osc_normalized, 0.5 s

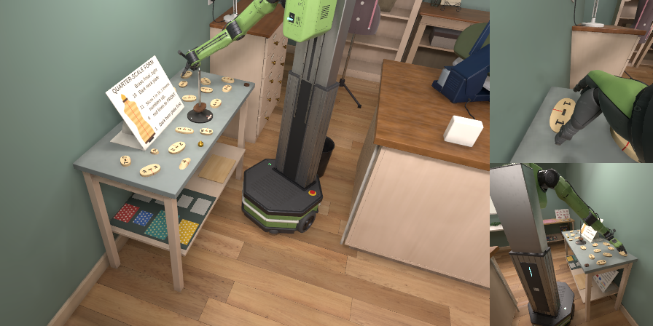R 199 -698 821, 11 -51 -85, -94 -34 8, 71, tips 15 -12 123, 15 104 124, 6 43 74, -10 40 66. Base. Camera 1427 982 1811, -56 -52 -64, -72 69 6

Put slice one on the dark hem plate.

[0.018, -0.069, -0.132, 0.071, -0.074, 0.015, -0.47, 0.000, 0.000, 0.000, 0.000, 0.000, 0.000, 0.000, 0.000, 0.000, 0.000, 0.000, 0.000, 0.000, 0.000, 0.000]
